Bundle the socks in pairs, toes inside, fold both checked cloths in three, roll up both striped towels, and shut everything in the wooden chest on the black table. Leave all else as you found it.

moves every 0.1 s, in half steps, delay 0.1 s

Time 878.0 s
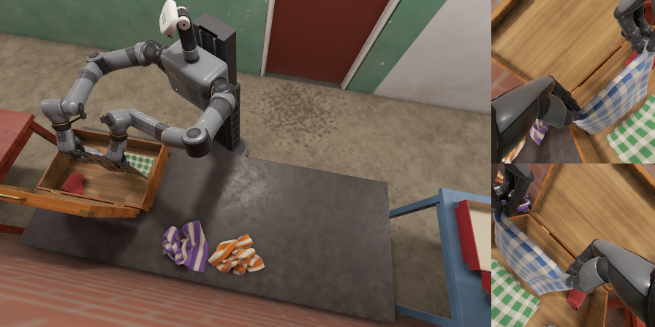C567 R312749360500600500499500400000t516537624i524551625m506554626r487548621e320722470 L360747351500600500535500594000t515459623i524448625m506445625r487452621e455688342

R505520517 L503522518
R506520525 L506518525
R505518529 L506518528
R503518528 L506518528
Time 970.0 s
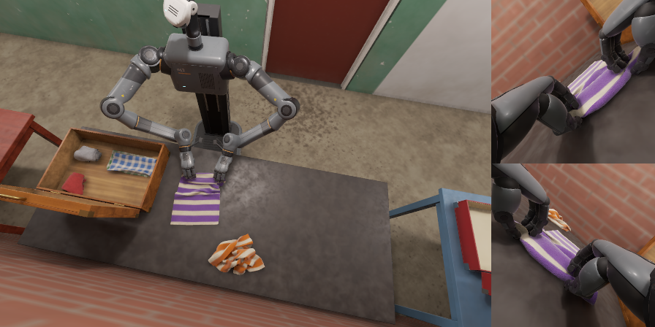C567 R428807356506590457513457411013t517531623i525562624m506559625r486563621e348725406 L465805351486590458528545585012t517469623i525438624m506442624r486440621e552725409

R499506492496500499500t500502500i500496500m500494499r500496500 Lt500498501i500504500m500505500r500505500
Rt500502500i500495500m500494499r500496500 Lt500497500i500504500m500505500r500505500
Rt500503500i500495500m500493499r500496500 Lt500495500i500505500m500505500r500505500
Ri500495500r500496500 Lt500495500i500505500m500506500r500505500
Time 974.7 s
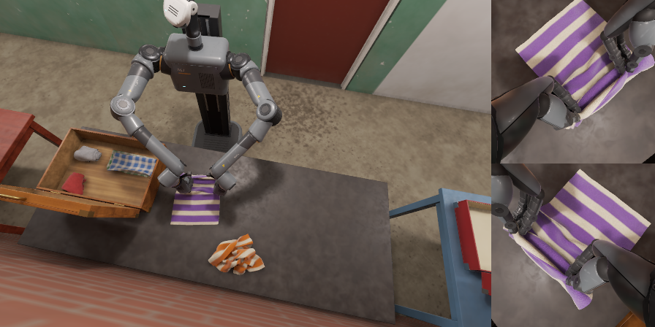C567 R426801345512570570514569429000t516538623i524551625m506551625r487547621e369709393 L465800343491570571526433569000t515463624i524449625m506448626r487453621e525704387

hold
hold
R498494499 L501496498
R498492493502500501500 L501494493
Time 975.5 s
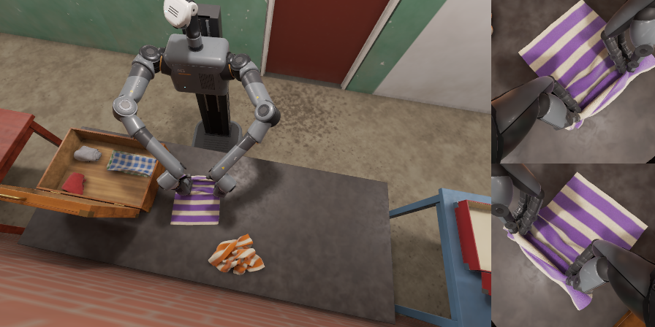C567 R426800341512569571514570430000t516538623i524551625m506551625r487547621e373709393 L465798339491569572526432569000t515463624i524449625m506448626r487453621e522705385

R496504476503500500500 L500504477
R499506479 L501506480
R500508484 L501508486503500500500
R499508492500500500500 L500508490
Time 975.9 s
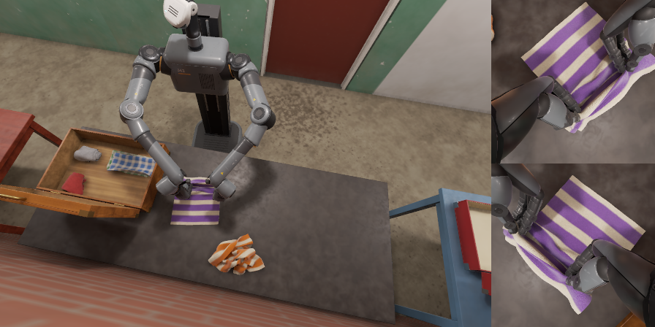C567 R425801336512568572514571431000t516538623i524551625m506551625r487547621e378714392 L465800335492568573527431567000t515463624i524449625m506448626r487453621e518709384

R498506496
hold
hold
R498496499t506540478i498475487m500485492 L501496498t507459477i498523488r500499500
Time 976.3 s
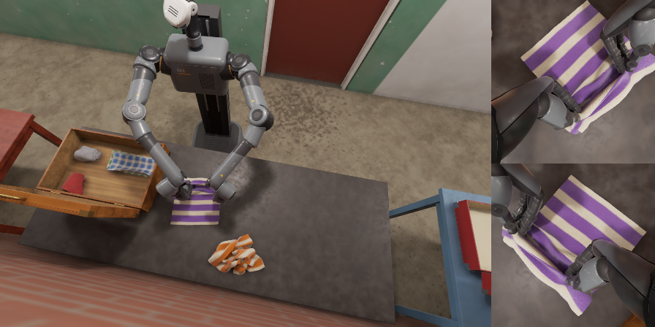C567 R425802336512568572514571431000t516538623i524551625m506551625r487547621e379715392 L465800334492567573527430567000t515463624i524449625m506448626r487453621e517710384

R498494496t504526487i499488494m500496496r499509501 Lt505472487i499511494m500505496r499491501
R498494496t501498499i501511501m500516500r498521502 L501494496t502501498i501488500m500484500r498479502
R500496497t501476501i503528500m500526500r497529501 L501494496t501524500i503473500m500471500r497472501
R499492494t501471501i503529499m500530500r498522500 L499492494t501530500m500476499
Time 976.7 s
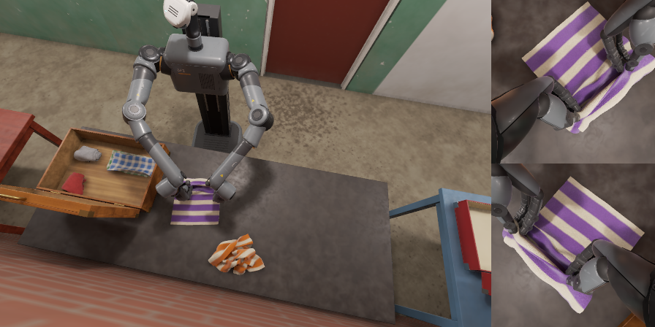C567 R425801335512568572514571431011t517535623i525561626m506563625r486566623e379715392 L465799333492568573526431567011t517465623i525439625m506435626r486434623e517709384

R501490493t500473500i502524498m500520499r499511499 L499490492t500526500i502477499m500482498r499489498
R500490490t500489499i501509499r499509499 L497490490t500511499i501490499m500489498r499491498
R500492490m500502499r499507499 L499490489t500502500i500496500m500495500
R500492490t500501500 L500490490m500499501
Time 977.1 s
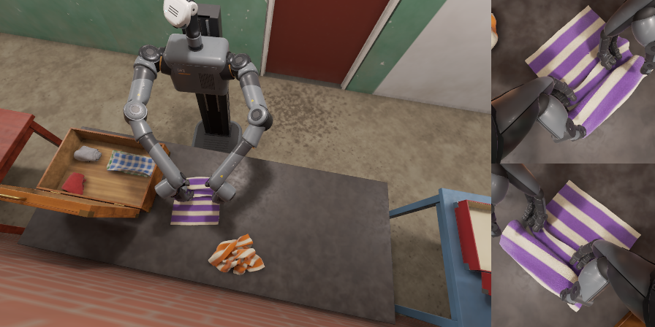C567 R425799333512568572514571431056t517511623i527583624m506583624r484581622e381715392 L465797331492568573527431567056t517489623i527418624m506416624r484419621e516709383

R500490490m500499500r500501499 L499490492498500499500m500502501
R501484493492496501500 L498486493490502497500t500499500
R500480497482492503500 L498482496481506495500
R500478500476490504500 L498478499477508494500
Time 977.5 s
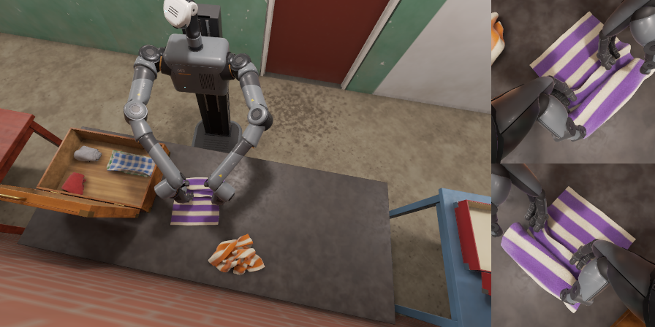C567 R425796331509573568515566427055t517511623i527582625m506582624r484582621e379712392 L465795329495573568526435571054t517489623i527418625m506418625r484418621e517706384

R500476500475490503500e465452505 L497476500477508494500e519456508
R501478498476490501500e471452505 L498478499477506494500e515454510
R500480500478492503500 L500480500474506494500
R500482510472494503500 L503482510471504498500
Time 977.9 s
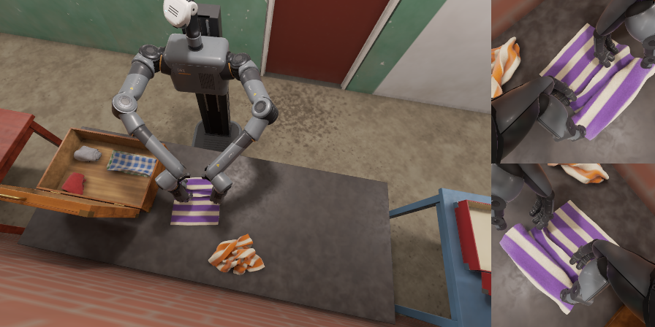C567 R425792330503584554520553417054t517511623i527582625m506582624r484582621e372702393 L465791329502584554528448581054t517488623i527418625m506418625r484418621e522696386

R501484524466498504500 L503484522469502501500
R502484532465500503500 L501486531466500501500
R501484534466500501500 L502486532466500501500
R499486533467500499500 L501488531468500502500
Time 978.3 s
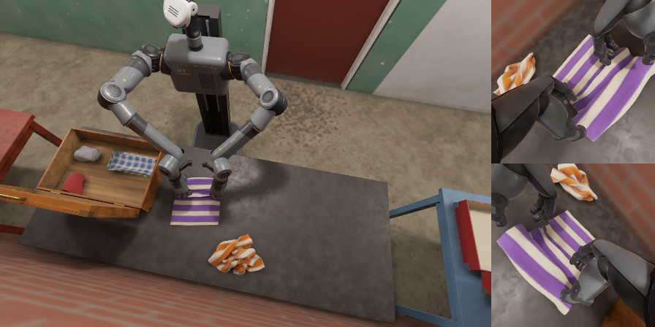C567 R425789335501595531520531407054t517511623i527582625m506582624r484582621e364689397 L465788334502595532528469591054t517488623i527418625m506418625r484417621e530687392

R501490531469500501500 L501492531468500502500
R504496531469500501500e466496517 L502496530469500504500
R502500530472502500500 L503502528472500503500
R502502530472502500500 L503504528473500502500
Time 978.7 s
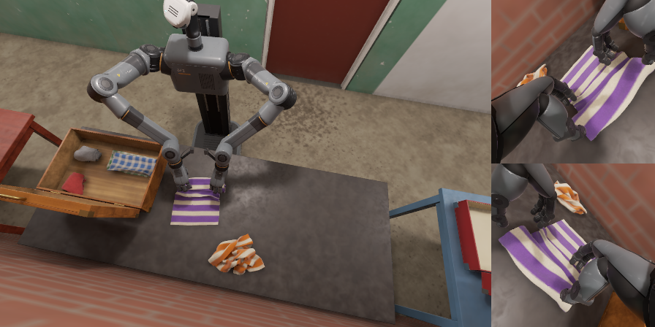C567 R425787341500600509520509402054t517511623i527582625m506582624r484582621e356687401 L465787340500600509529491595054t517488623i527418625m506418625r484417621e540689398

R500504528472500500500 L502506527472500500500
R500504528472500500500 L502506527472500500500e530532516
R501504524474502500500 L503504525473500502500e524526514
R502502514484500500500 L503502515483500502500
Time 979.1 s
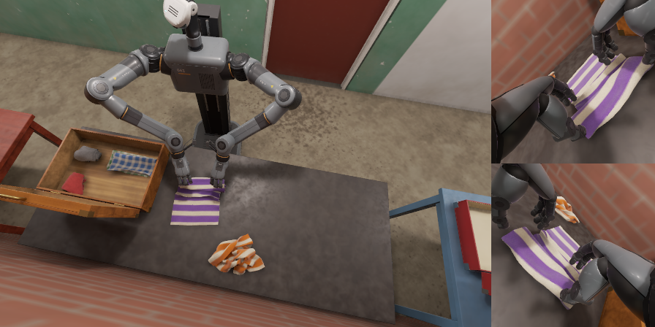C567 R426788347500599489520489403054t517511623i527582625m506582624r484582621e350694403 L465787345499599489529511595054t517488623i527418625m506418625r484417621e546696401

R499502504494500501500
hold
hold
hold
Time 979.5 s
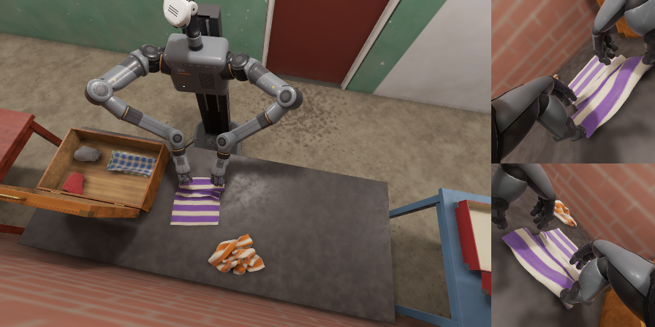C567 R426788348500599487520487403054t517511623i527582625m506582624r484582621e349695403 L465787345499599486529513595054t517488623i527418625m506418625r484417621e547697402

hold
R503514500494500498500t500506500i500495500m500495500r500495500 L500514503496500502500t500495500i500505500m500505500r500505500
R504530498491502495500 L502530504492502504500
R503538500489502494500i500495500m500495500r500495500 L503538505491502505500t500495500i500505500m500505500r500505500
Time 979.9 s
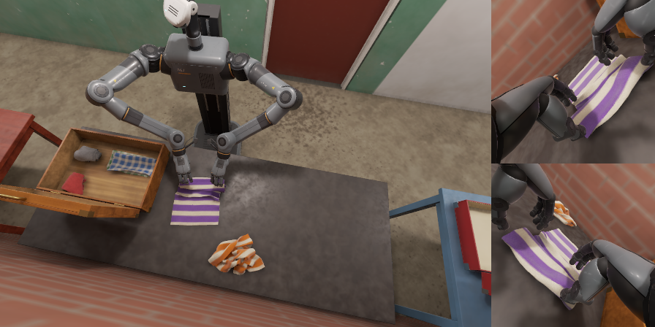C567 R426791348501599483519484403047t517515623i526579625m506578624r485578621e349699403 L466790346498599484529516594047t517485623i526422625m506421625r485421621e547700402

R504536498489502494500t500503500m500499500e501540496 L505536504489502507500t500496500m500501500r500503500
R503536500489502494500t501512498i499493499m500497499 L503534505489502507500t501487498i499507499m500503499
R503534500490500497500t500501500i500499500m500499500 L503532505491502505500t500499500i500502500m500501500
R502522501492500497500t500508499i500495499m500496499 L502522504495502503500i500499500
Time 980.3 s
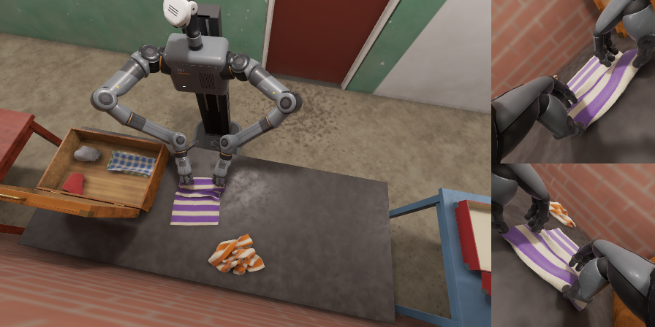C567 R427799347504597476518476405035t518523622i526573624m506575624r485576621e349708402 L466798346493597476530524592034t517477623i526427624m506425624r485424621e549708403

Rt499494501i500503501m500501501 L499508502498500503500
Li500498500
Rm500502501
R500500500i500501500
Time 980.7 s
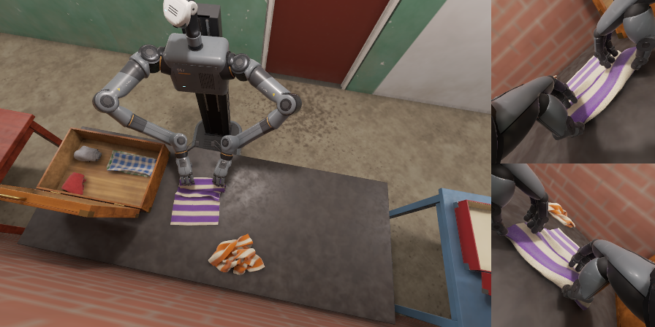C567 R427800347505597475517474405041t517518623i526576625m506576625r485576621e349709403 L466799347492597475529526592041t517482623i526424625m506424625r485424621e549709403

R501506498 L501506498
R500514500 L501514498
R500516500 L500516500
R500516500 L500516500
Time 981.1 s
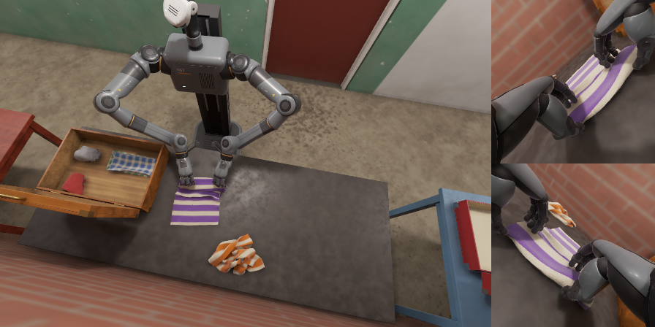C567 R427802347505597475517474405042t517518623i526576625m506576625r485576621e349711403 L466801346492597475529526592041t517482623i526424625m506424625r485424621e549710403

R500516500 L499516502
R500516500e508506496 L499516502e493506492
R500516500 L500516500
R500516500 L501514498
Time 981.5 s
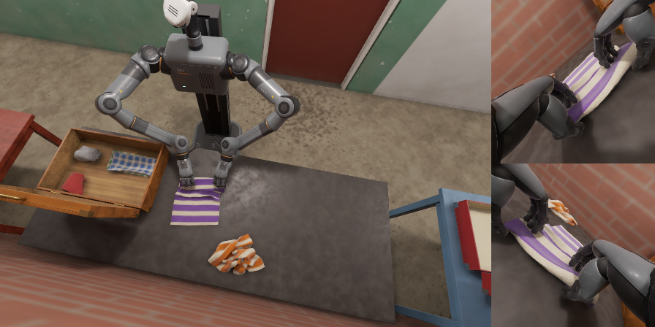C567 R427806347505597475517474405042t517518623i526576625m506576625r485576621e350713402 L466804346492597475529526592041t517482623i526424625m506424625r485424621e547712401

L500508500
hold
Lt500502501
L501506498
R498506499t501502501i500497500m500497500r500498500 Lt500498500i500502500m500503500r500502500
R500506497497500500500t501504501i499494500m500495500r500496500 L500508497497500500500t500496500i500505500m500505500r500504500
